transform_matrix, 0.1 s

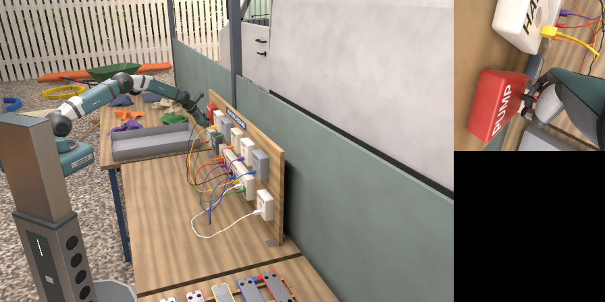R 825 -267 276, 91 10 -41, -33 -45 -83, 1, tips 16 35 106, 18 57 109, 6 45 63. Base. Camera -907 -1316 964, 81 43 -40, 46 -89 -4
matrix: 0.264 -0.329 0.906 0.825 -0.889 -0.447 0.097 -0.267 0.373 -0.832 -0.411 0.276; gripper: 0.001; thumb: 0.016 0.035 0.106; index: 0.018 0.057 0.109; middle: 0.006 0.045 0.063
base: 0.000 0.000 0.000

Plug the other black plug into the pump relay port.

matrix: 0.265 -0.327 0.907 0.824 -0.888 -0.449 0.098 -0.267 0.375 -0.832 -0.410 0.277; gripper: 0.000; thumb: 0.015 0.035 0.106; index: 0.018 0.056 0.109
base: 0.000 0.000 0.001
